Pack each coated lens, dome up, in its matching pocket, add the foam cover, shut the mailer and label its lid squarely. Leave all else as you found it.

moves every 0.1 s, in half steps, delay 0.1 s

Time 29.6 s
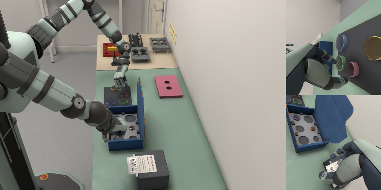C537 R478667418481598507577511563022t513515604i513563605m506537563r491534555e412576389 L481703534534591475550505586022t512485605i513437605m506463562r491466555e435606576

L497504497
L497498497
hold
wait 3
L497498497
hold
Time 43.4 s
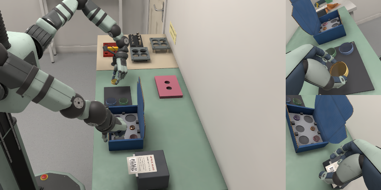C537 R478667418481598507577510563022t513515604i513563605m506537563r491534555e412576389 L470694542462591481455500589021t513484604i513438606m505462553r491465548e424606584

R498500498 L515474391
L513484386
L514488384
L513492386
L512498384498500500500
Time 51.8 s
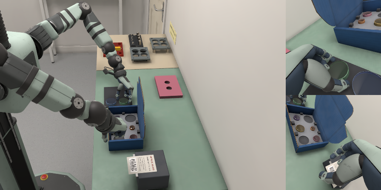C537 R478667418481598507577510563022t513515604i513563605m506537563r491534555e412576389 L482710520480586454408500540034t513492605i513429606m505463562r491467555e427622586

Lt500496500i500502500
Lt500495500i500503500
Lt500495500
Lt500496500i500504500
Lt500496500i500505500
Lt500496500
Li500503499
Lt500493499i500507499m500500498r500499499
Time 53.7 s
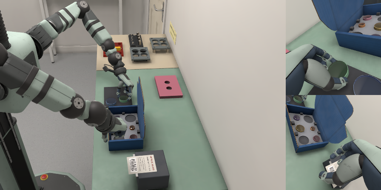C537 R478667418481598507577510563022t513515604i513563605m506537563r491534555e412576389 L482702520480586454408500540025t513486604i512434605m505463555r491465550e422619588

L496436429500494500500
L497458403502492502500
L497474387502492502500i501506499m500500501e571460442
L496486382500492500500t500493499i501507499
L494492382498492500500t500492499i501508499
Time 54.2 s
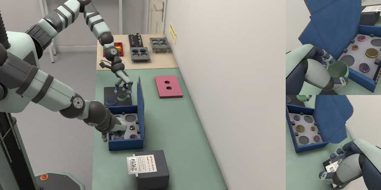C537 R478667418481598507577510563022t513515604i513563605m506537563r491534555e412576389 L482689498482587453406499535025t513486604i513434605m505463556r491465550e435609576

L493498386498490500500t501491499i501509499m500500499r500499499
L493506386500490500500t501490499i501510499m500500498r500499498
L493512386500492500500t501491499i501509499
L495518388500492500500t501490499i501510499m500499498r500499498
L494532408500492500500t501489499i501511499
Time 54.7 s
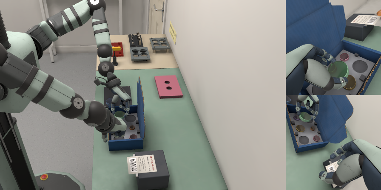C537 R478667418481598507577510563022t513515604i513563605m506537563r491534555e412576389 L481691467486586452404499527025t512486604i513434605m505463554r491464548e453605547

L495550441t501488498i501512498
L497554475
L497548495498498498500t501491499i501508499
L500530502t501494499i500505499r500500501
L499512504500500500500m500501501r500501502
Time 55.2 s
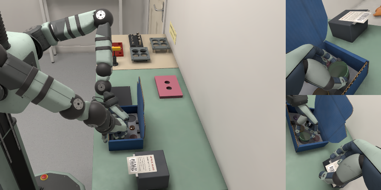C537 R478667418481598507577510563022t513515604i513563605m506537563r491534555e412576389 L480703455488586451403500524025t513486604i513434605m505462553r491464547e459614536

Lm500501502
hold
hold
hold
Li501507500m500500501r500500501
Lt500492499i501508499m501500500r501500500
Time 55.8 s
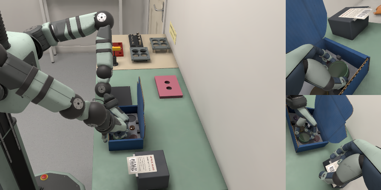C537 R478667418481598507577510563022t513515604i513563605m506537563r491534555e412576389 L481704456488586451403500524025t513486604i513434605m505463555r491465549e459614536

L497500503t500491499i501510499m500500499r500500499
Lt500494500i500506500e501508506
hold
Lm500500501r500500501
L498498500
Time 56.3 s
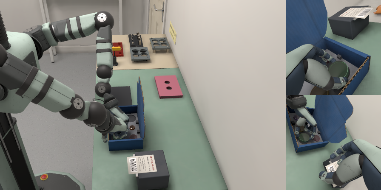C537 R478667418481598507577510563022t513515604i513563605m506537563r491534555e412576389 L481704456488586451403500524025t513486605i512434606m505463555r491465549e459615537

L500504498
L501510494
L501512496
L500510500
hold
hold
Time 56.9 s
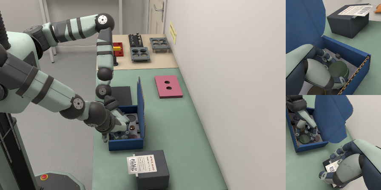C537 R478667418481598507577510563022t513515604i513563605m506537563r491534555e412576389 L481707455488586451403500524025t513486605i512434606m505463556r491465549e460617536

Lt500495499i500505499
Lt500498500i500502500
Lt500501500i500499500
hold
L498498500t500501500i500499500
Lt500501500i500499500
Lt500503500i500497500
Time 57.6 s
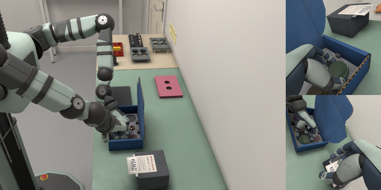C537 R478667418481598507577510563022t513515604i513563605m506537563r491534555e412576389 L481707455488586451403500524028t513488605i512432606m505463556r491465549e460617536

L498498502t500504500i500496500
Lt500504500m500500501r500500501
Li500499500m500500504r500501503
Lt500501500m500500505r500501504
Li500501500m500500505r500501504
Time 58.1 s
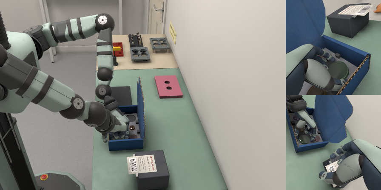C537 R478667418481598507577510563022t513515604i513563605m506537563r491534555e412576389 L481707455488586451403500524034t512492605i512429606m505463558r492465551e460617536

L498496502r500501503
L498484502
L498466502r500500501
L497444505500502498500
L493432513503508495500
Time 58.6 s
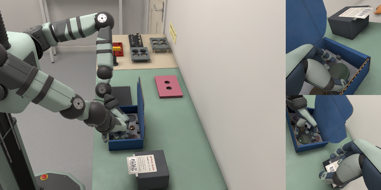C537 R478667418481598507577510563022t513515604i513563605m506537563r491534555e412576389 L481702455488586451403500524033t512492605i512429606m505463562r492466555e458611537

L487440538510524482500
L481456565519542469500
L477470583523554462500e459482591
L476480589524560458500
L475486591524560456500
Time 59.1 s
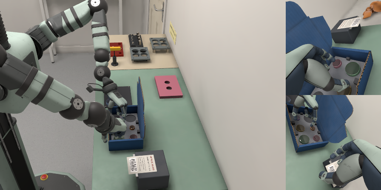C537 R478667418481598507577510563022t513515604i513563605m506537563r491534555e412576389 L477690470496594467418515555033t512492605i512429606m505463562r492466555e448603556

L473490592526560457500
L471496590526560459500
L471502590526560457500
L473508590526560457500
L473512592528560457500
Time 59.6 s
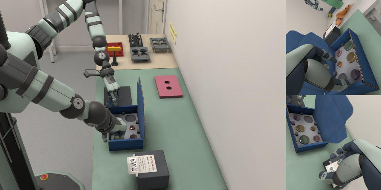C537 R478667418481598507577510563022t513515604i513563605m506537563r491534555e412576389 L471689496521597485468521592033t512492605i512429606m505463562r492466555e430605579

L473516592528560457500e423526558
L473522590526558459500e427528549
L480542569520544468500e458526530
L487560546515528479500e491528514
L493558523509514490500
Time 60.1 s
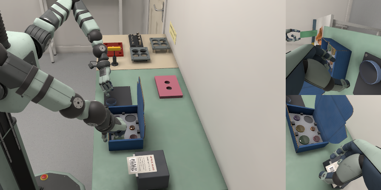C537 R478667418482598507577510563022t513515604i513563605m506537563r491534555e412576389 L466697517547587487519504598033t512492605i512429606m505463562r492466555e415613590

L498542508
L498522502
hold
hold
hold
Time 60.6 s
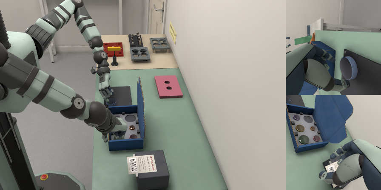C537 R478667418481598507577510563022t513515604i513563605m506537563r491534555e412576389 L466705519549586488523501597033t512492605i512429606m505463562r492466555e417616590

hold
hold
L498498498
L499498496
hold
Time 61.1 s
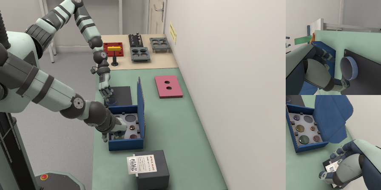C537 R478667418481598507577510563022t513515604i513563605m506537563r491534555e412576389 L466704518549587488523501597033t512492605i512429606m505463562r492466555e418616590

hold
hold
L498508502t500504500i500496500
L497518503
L497522503
L498520502
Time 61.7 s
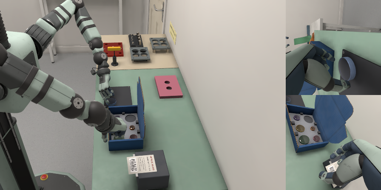C537 R478667418481598507577510563022t513515604i513563605m506537563r491534555e412576389 L466707519549587488523501597038t512495605i512426606m505463562r492466555e419618590

L496512499
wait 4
Lt500498500i500502500
Lt500497500i500503500
hold
Lt500497500i500503500
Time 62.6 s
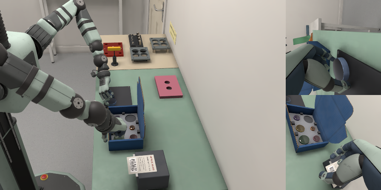C537 R478667418481598507577510563022t513515604i513563605m506537563r491534555e412576389 L466709519549587488523501597035t512494605i512428606m505463562r492466555e420618590

Li500503500
Lt500497500i500504500
Lt500497500
Li501500500
Lt501499500i501502500
Lt501495499i501507499m500500499r500500499
Lt501490499i501512499m500500497r500500497
Lt500490499
Lt500487499i501512499m500500497
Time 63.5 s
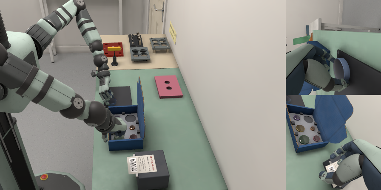C537 R478667418481598507577510563022t513515604i513563605m506537563r491534555e412576389 L466709519549587488523501597030t513491604i513433605m505463560r492466553e420618590

Lm500500497r500500498
Lr500500498
Lm500500497r500500498
L498488500
L498470500m500500498r500499498
L499446496500498500500m500500498
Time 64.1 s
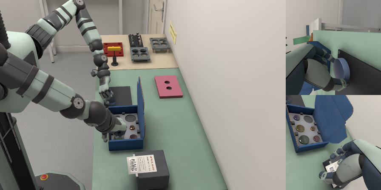C537 R478667418481598507577510563022t513515604i513563605m506537563r491534555e412576389 L466707519548587488523501597030t513490605i513433606m505463555r492466550e418617590

L505420489502494500500
L521416470502480500500i500512498m500499498r500499498e496456491
L544432442502460500500e543454465
L561458421502444500500e595442425
L571480405500438500500
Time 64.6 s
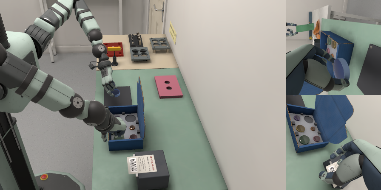C537 R478667418482598507577510563022t513515604i513563605m506537563r491534555e412576389 L475690509550587503496499600030t513490605i512433605m505462552r492464547e425604582

L572502399498436502500
L568520400498436502500
L553536418498448498500
L530552447498468498500
L513558478498484498500
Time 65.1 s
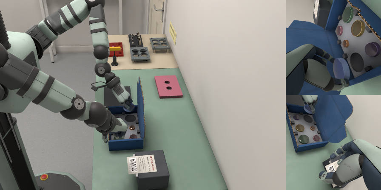C537 R478667417481598507577510563022t513515604i513563605m506537563r491534555e412576389 L491697488543587525450500586030t513490605i512433605m505462552r492464547e452598542

L505550497
L499534504
L497514503
hold
hold
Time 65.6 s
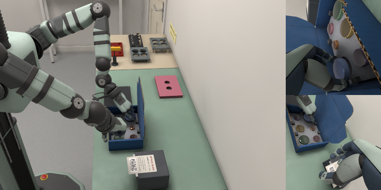C537 R478667418481598507577510563022t513515604i513563605m506537563r491534555e412576389 L491704487543587526448500585030t513490605i512433605m505462552r492464547e456604539

hold
L500504498
L501508496
L498510498
L496508499
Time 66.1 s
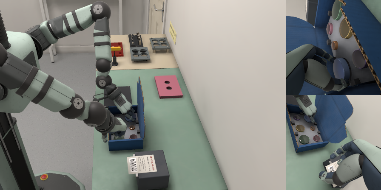C537 R478667418481598507577510563022t513515604i513563605m506537563r491534555e412576389 L492706487543587526448501585030t513490605i512433605m505462552r492464547e456605538

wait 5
L498498502
hold
hold
hold
Lt500494500i501506500
Lt499500500i500501500
Lt500501500i500499500
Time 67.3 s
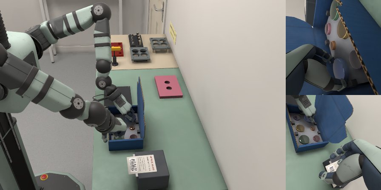C537 R478667418481598507577510563022t513515604i513563605m506537563r491534555e412576389 L491707487543587526448500585031t513491605i512433605m505462552r492464547e457606538

hold
Lt500501500i500499500
Li500499500
Lt500503500i500497500
Lt500502500i500498500
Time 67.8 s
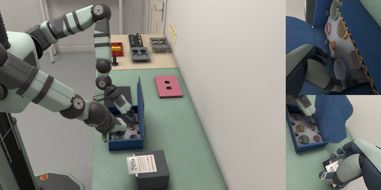C537 R478667418481598507577510563022t513515604i513563605m506537563r491534555e412576389 L491706487543587526448500585036t513494605i512429605m505462552r492464547e456606538

Lt500501500i500498500m500501504r500501503
Lt500499500m500501505r500501504
L498490502m500500505r500501505
L496474501i501500500m500500505r500501505
L496452501m500500505r500501504e483468513
L495434503e474454517
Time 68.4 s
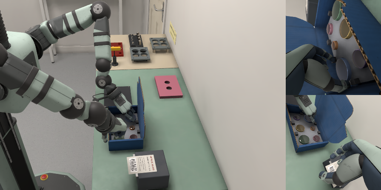C537 R478667418481598507577510563022t513515604i513563605m506537563r491534555e412576389 L491703487543587526448500585035t513494605i512428605m505463559r492466553e455602539

L493432523502502500500e465454537
L488448555504508499500r500500501e459468573
L482468588505512497500
L480486614505516495500
L490498625505516495500
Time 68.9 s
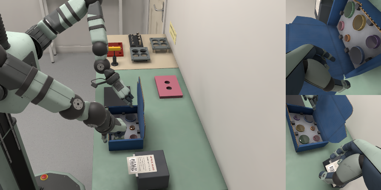C537 R478667417481598507577510563022t513515604i513563605m506537563r491534555e412576389 L488690500546585525454499589035t513493605i513429605m505463562r492467555e441596562

L511500625503512495500
L542500614503506497500e432548583
L570502598
L590506584
L598508573502502498500
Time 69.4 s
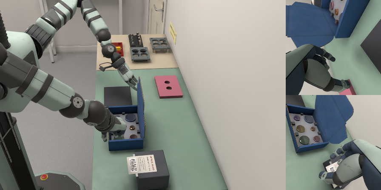C537 R478667418482598507577510563022t513515604i513563605m506537563r491534555e412576389 L499690530549584523460498592035t513493605i513429605m505463562r492467556e427605581

L598508565505510495500
L597510563508520494500
L593512560510526492500
L593514558512528491500
L585524550512528491500
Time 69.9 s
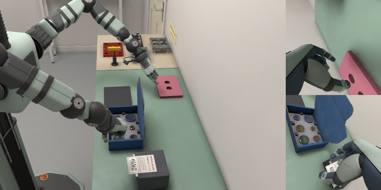C537 R478667418482598507577510563022t513515604i513563605m506537563r491534555e412576389 L525694548556580521474493596035t513493605i513429605m505463562r492467556e440612573

L571538539510524492500
L547544527506516493500
L518542512
L501528504
L496510501500500498500
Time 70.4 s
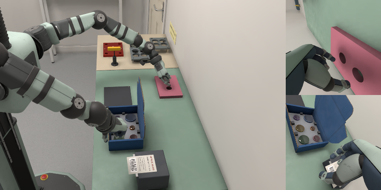C537 R479667418481598507577510563022t513515604i513563605m506537563r491534555e412576389 L539705556562577516489489599035t513493605i513429605m505463562r492467556e449627567

hold
hold
L498498498
hold
hold
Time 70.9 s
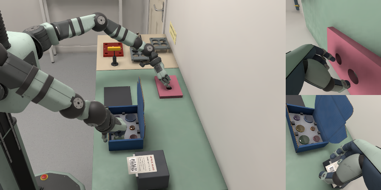C537 R478667418481598507577510563022t513515604i513563605m506537563r491534555e412576389 L539705556563576516489489599035t513493605i513429605m505463562r492467556e449628567

L497496497
hold
L497496497
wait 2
L497500497i500502500
L496502499t500496500i500505500
L496504499t500492500i500505500
L496506499500498500500t500491500i500505500
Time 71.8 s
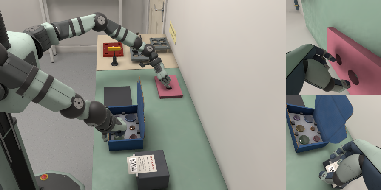C537 R478667418481598507577510563022t513515604i513563605m506537563r491534555e412576389 L539706556563576516489488599032t513492605i513432605m505463562r492467556e449628567

L496510499t500497500i500505500
L496512499t500497500
L496514499i500503500
L496516499t500492499i500507499m500501498r500500498
L497510497t500499500i500501500m500500501r500499500
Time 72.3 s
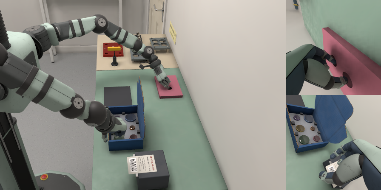C537 R478667418481598507577510563022t513515604i513563605m506537563r491534555e412576389 L539710556563576516488488599022t513484605i513438605m505463562r492467556e449631566

Li500499500m500500501
Lt500502500r500500501
Li500497501
Lt500498500i500501501
Lt500495500i500505500
Lt500495500i500507500
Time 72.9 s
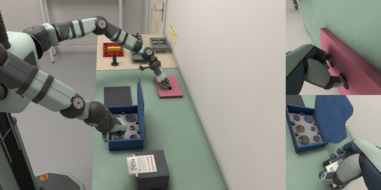C537 R478667418481598507577510563022t513515604i513563605m506537563r491534555e412576389 L539711556563576516488489599018t513481605i512439606m505463562r492466556e449632566

Lt500495500i501508500
Lt500495500i501507500
Lt500501500i501508500
Lt500496499i501506498
Lt500491498i501509497m500500498r500500498
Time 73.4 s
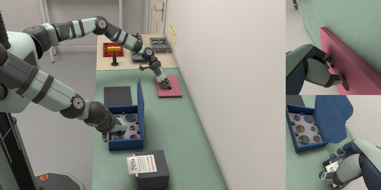C537 R478667418481598507577510563022t513515604i513563605m506537563r491534555e412576389 L539711556563576516488489599013t513480605i513447606m505463562r492466556e449632566

Lt501492498i501504498m500500497
Lr500500497
Lm500500497
Li500506499r500500498
hold
Lt500495499m500500498r500499498
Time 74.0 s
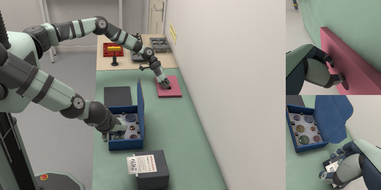C537 R478667418481598507577510563022t513515604i513563605m506537563r491534555e412576389 L539711556563576516488489599011t513478604i512446606m505463558r492466552e449632566

L498494500
L498480500
L496462499
L493438496
L488418497e480440516
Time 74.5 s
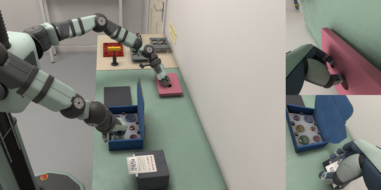C537 R478667418481598507577510563022t513515604i513563605m506537563r491534555e412576389 L539704556563576516488489599011t513478604i513446606m506463556r492465550e448626567

L478396497e466424523
L466384494
L457378490t500494499i501506498
L450378487t500493499i501507498m500500499r500500499
L440384474t500492498i501508497m500500498r500499498
